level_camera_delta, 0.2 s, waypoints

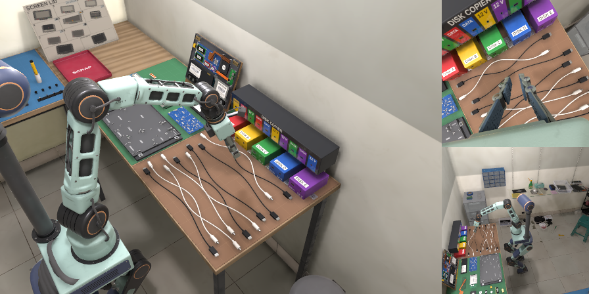R 33 933 962, 31 94 13, 39 0 -92, 22. Base. Camera 1082, -1 69 72, 100 1 0

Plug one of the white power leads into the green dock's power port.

R517510489500519500500
